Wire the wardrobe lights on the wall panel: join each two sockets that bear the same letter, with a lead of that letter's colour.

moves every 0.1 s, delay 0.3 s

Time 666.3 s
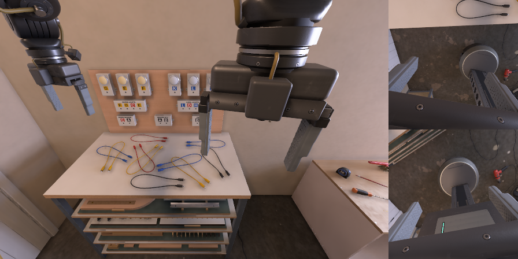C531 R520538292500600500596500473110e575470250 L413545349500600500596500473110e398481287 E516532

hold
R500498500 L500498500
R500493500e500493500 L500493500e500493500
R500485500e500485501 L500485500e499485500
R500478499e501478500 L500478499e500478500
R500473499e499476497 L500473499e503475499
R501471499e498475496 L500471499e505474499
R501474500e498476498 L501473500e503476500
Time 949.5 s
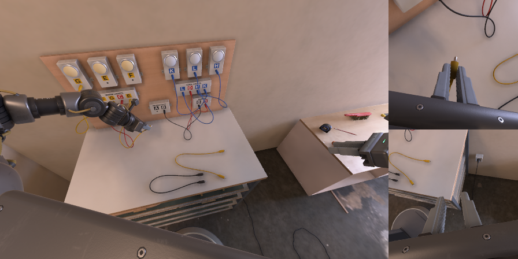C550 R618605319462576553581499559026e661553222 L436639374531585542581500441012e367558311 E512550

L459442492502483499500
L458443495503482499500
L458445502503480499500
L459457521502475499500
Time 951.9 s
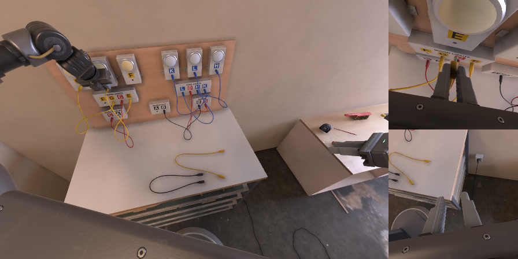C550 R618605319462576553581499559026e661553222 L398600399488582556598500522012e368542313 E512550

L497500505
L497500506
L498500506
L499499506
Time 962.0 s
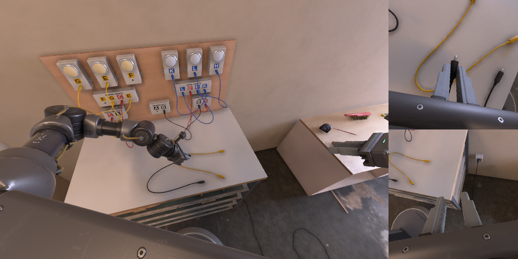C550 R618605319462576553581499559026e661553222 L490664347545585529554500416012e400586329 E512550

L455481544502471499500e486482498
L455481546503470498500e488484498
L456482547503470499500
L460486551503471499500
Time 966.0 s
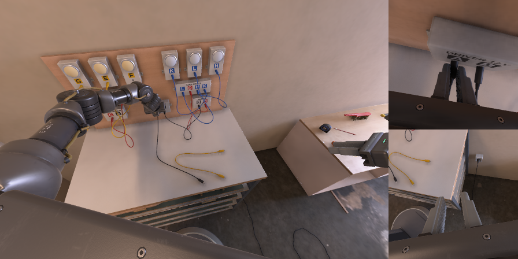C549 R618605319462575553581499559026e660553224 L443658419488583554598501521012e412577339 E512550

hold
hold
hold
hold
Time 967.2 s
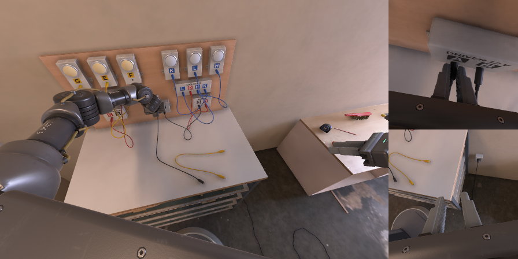C550 R618605319462576553581499559026e661553222 L443658417487582556598500522012e410577336 E512550

hold
L500499499
hold
hold
hold
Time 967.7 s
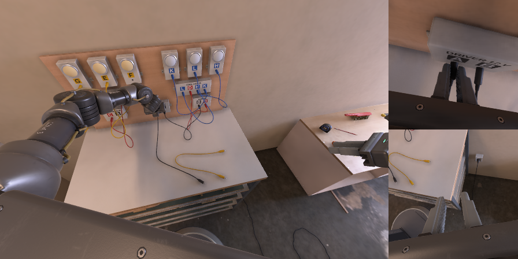C550 R618605319462576553581499559026e661553222 L443658417487582556598500522012e410577336 E512550

L500500500
hold
hold
hold
hold
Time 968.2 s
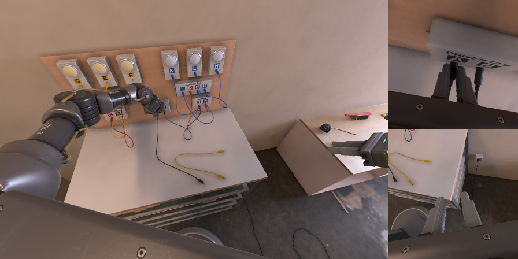C550 R618605319462576553581499559026e661553222 L443658418487582556598500522012e410577336 E512550

L500500500500500500514
hold
hold
hold
L500496496
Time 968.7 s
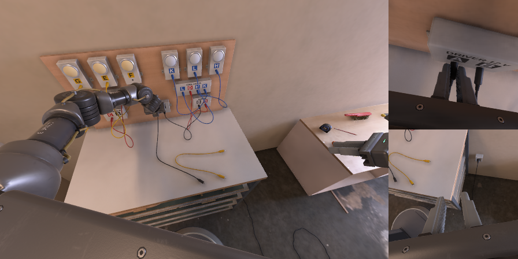C550 R618605319462576553581499559026e661553222 L443658418487582556598500522015e411577337 E512550

L503487488
L507479475500506500500
L513476458499516500500
L517480445499527500500
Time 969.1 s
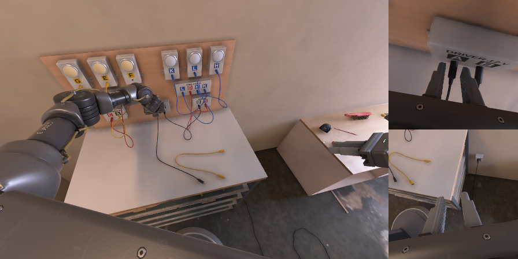C550 R618605319462576553581500559026e661553222 L443656416487582556598500522026e409576336 E512550

L523485437499535500500e452489478
L530494436498540500500e460492479
L539504439497543500500e475496485
L546510442496545501500
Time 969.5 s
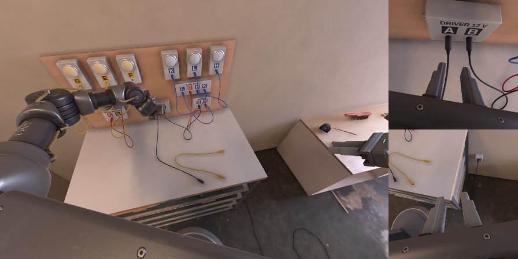C550 R618605319462576553581500559026e660553222 L448648400501582558600500498026e397573332 E512550

L549513443496546502500
L548514443497546501500
L547516442499547500500
L546518442500546499500e514511506
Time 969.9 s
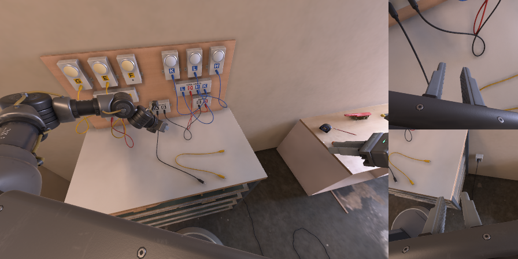C550 R618605319462576553581499559026e661553222 L464650377530584545583501444026e386571326 E512550

L546520442500546497500e521513509
L544521443500545495500e525514510
L543523443500544493500
L541524445499542493500
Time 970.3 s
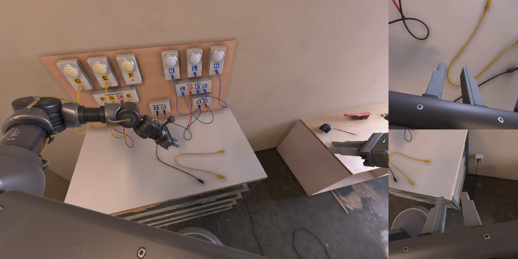C550 R618605319462576553581499559026e661553223 L482656355549585519535501406026e389575327 E512550

L540524444498542492500
L534520452498537493500
L524515464498527495500
L514509479499517497500
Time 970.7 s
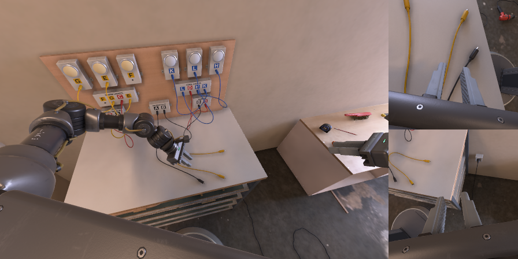C550 R618605319462576553581499559026e661553222 L499665333558580486477500403026e401582331 E512550

L505504491
hold
L499500500
hold
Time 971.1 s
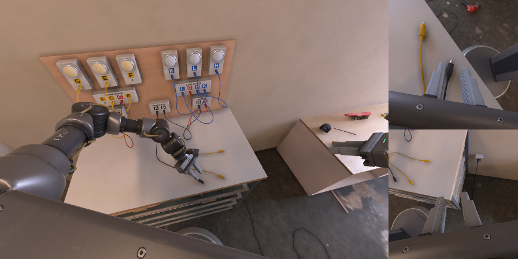C550 R618605319462576553581500559026e660553222 L507671320555576464445500417026e415587334 E512550

L501500500
L503507499
L505516499499500500500
L505525499
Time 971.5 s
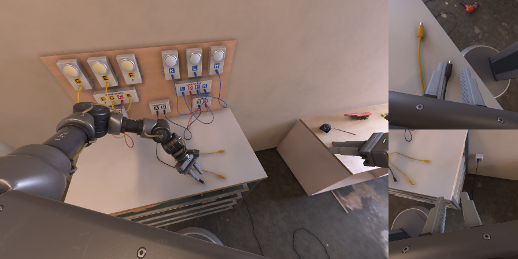C550 R618605319462576553581499559026e661553222 L507671320555576464445500416026e416587334 E512550

L504529500
L502525500500499499500
L500517499e505508497
L499508500
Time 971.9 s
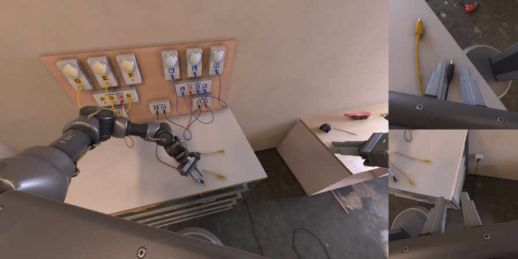C550 R618605319462576553581499559026e661553222 L509678320555575463445499416026e419591333 E512550

L499503500500500500475
hold
hold
hold
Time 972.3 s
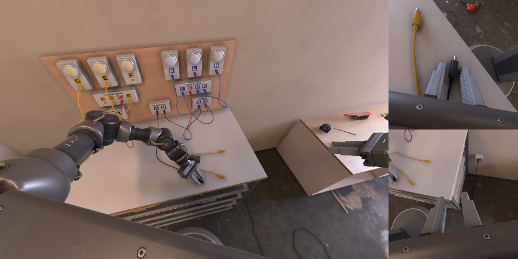C550 R618605319462576553581499559026e661553222 L509684320556575464446500416026e421595332 E512550

hold
hold
L500489500
L498478501501499501500
L485468505501492502500
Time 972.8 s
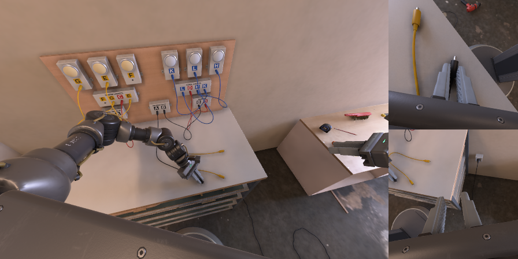C550 R618605319462576553581499559026e661553222 L509684320555575464446500416012e421595332 E512550

L469465510501483503500
L452471515502475504500
L443479518502470505500e433482478
L438486518501468506500e436482473
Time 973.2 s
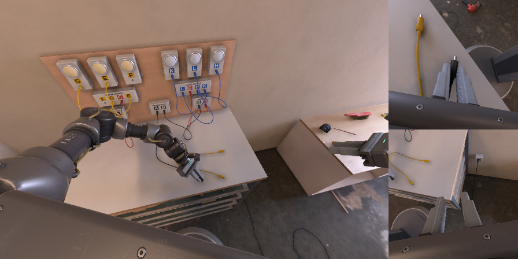C550 R618605319462576553581500559026e660553222 L506675321556576468451500413012e410589332 E512550

L437487519501467506500e441481469
L436487519500466506500
L437488519500466505500
L435490518499466503500
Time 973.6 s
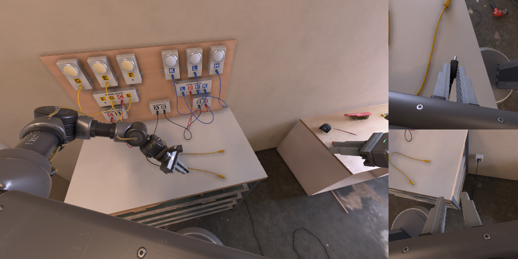C550 R618604319462576553581499559026e661553222 L487667327559580490484500401012e392584325 E512550

L435492519500467501500
L435494518501467499500
L435494519502466498500
L434496519503465497500
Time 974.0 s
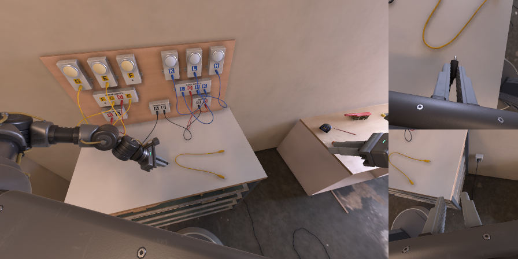C550 R618605319462576553581500559026e661553222 L458662335550584519536500407012e366575306 E512550

L434497519504466496500
L432498519505466496500
L432498521506466497500
L438498529506466498500
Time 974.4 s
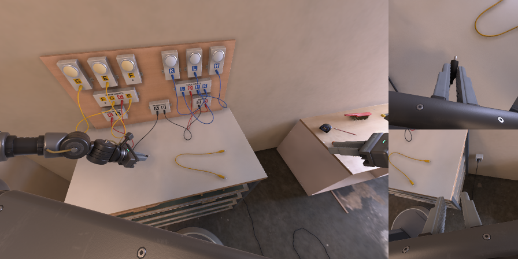C550 R618605319462576553581499559026e661553222 L436660341541583539569500428012e357570294 E512550

L446498539505467499500e501498503
L460498551503470500500
L473498560502474500500
L482498564500477501500
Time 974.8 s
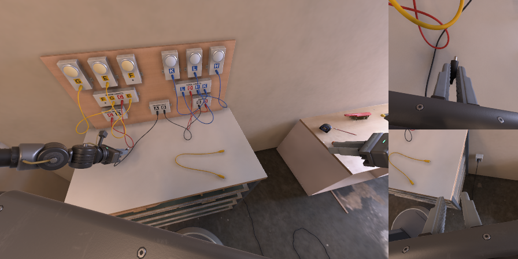C550 R618605319462576553581499559026e661553223 L410660350521578560594500467012e351565284 E512550

L485498566500479501500
L487498563500483501500e528513541
L488499559500487500500e528509538
L491498547500493500500
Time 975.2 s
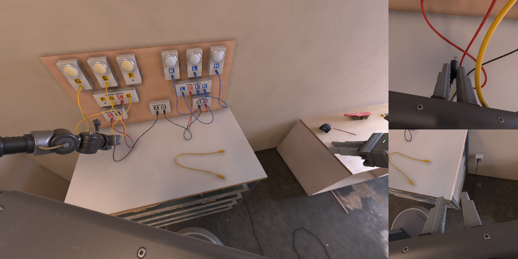C550 R618605319462576553581499559026e661553222 L396659375496575565600500507012e358570297 E512550

L494499531
L497500515
hold
hold
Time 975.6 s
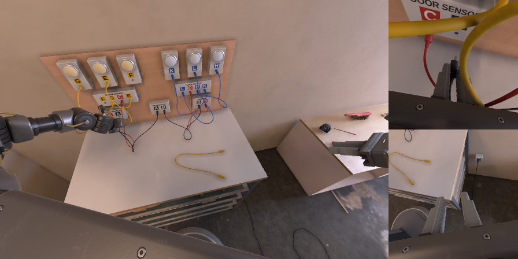C550 R618605319462576553581499559026e661553222 L392658394486575564598500522012e366572307 E512550

hold
hold
hold
hold
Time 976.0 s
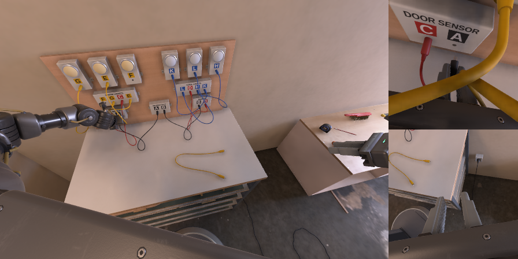C550 R618605319462576553581499559026e661553222 L391659398486575564598500522012e368573309 E512550

hold
hold
hold
L499499501
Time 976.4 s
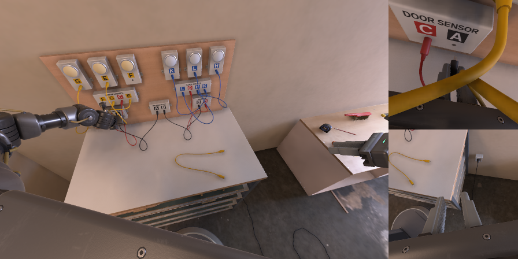C550 R618605319462576553581499559026e661553222 L391659398486575564598500522012e368573309 E512550

L498499502
L496499504501500500500
L496499505
L496499505
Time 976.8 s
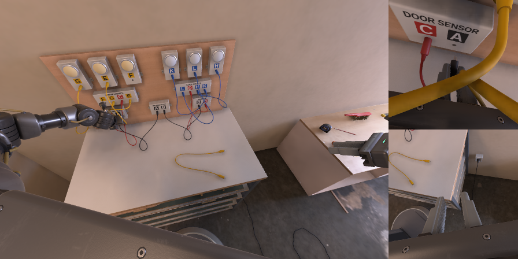C550 R618605319462576553581499559026e661553222 L391658398486575564598500522012e368573309 E512550

L498499505
L498499505
L498500506
L498500506
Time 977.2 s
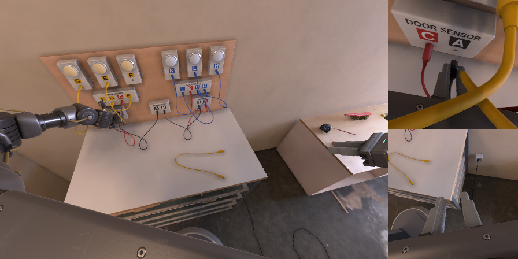C550 R618605319462576553581499559026e661553222 L389658400486575565598500522012e368573309 E512550

L499500506
L499500506
L499500506
L499500508501500500500
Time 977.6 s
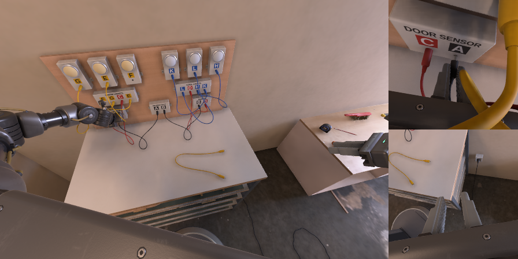C550 R618605319462576553581499559026e661553222 L388658402486575565598500522012e369574310 E512550

L498500510
L498500510
L498500511
L498500511
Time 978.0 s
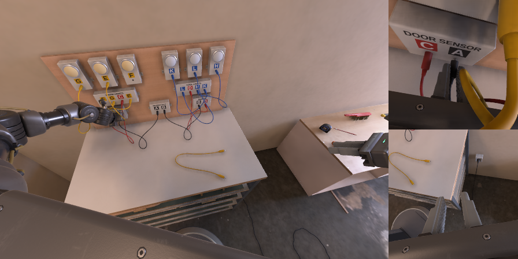C549 R618605319462576553581499559026e661553223 L388658404486575565598500522012e370574312 E512550

L498500512
L497500514501499500500
L497500517
L499503503500500500500
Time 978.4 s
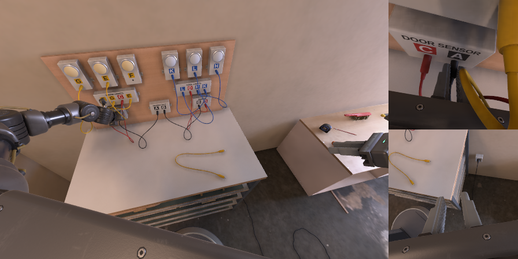C549 R618605319462576553581499559026e660553223 L388658406486575564598500521012e370574313 E512550

L500502502501500500500
hold
hold
hold
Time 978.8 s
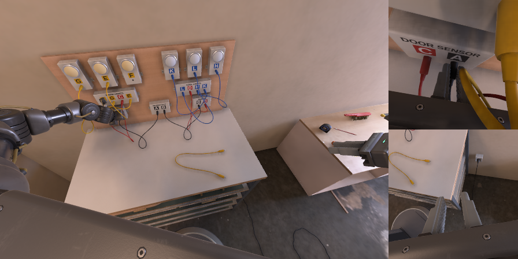C550 R618605319462576553581499559026e661553223 L387658406485575564598501522012e371575313 E512550

hold
L500502502500500499500
R499500502 L501501501501500499500
L501500498
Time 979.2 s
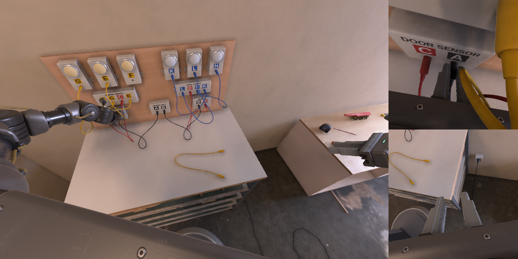C549 R618605319462576553581499559026e661553223 L387658406485575564598501522012e371575313 E512550

R500500501 L503500496
hold
L502500495
hold
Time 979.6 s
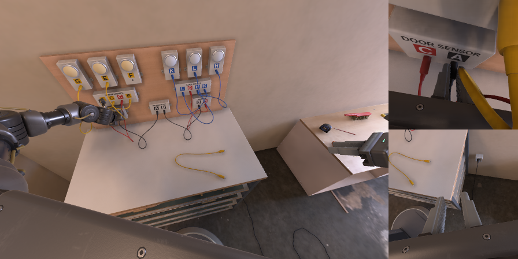C550 R618605319462576553581499559026e661553222 L388658405485574565598500522012e370575311 E512550

hold
hold
hold
hold
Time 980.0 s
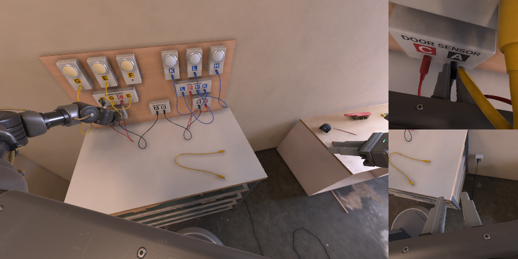C550 R618605319462576553581499559026e661553222 L388658405485574566598500522012e370575310 E512550

L500499499500500500500
hold
hold
hold
L500500500
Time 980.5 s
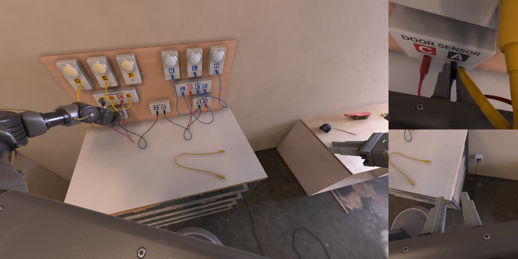C550 R618605319462576553581499559026e661553222 L388658405485574566598500522012e370575310 E512550

hold
hold
hold
hold
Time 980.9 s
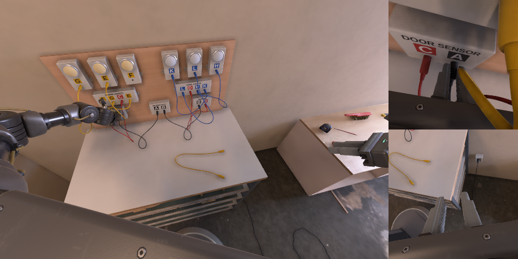C550 R618605319462576553581499559026e661553222 L388658405485574566598500522012e370575311 E512550

L500500500500500500514
hold
hold
hold
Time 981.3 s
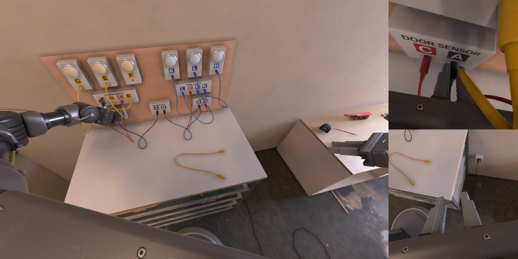C550 R618605319462576553581499559026e661553222 L388658405485574566598500522012e370575311 E512550

L501495495
L504488485499500500500
L507483470499503500500
L512483453499508500500
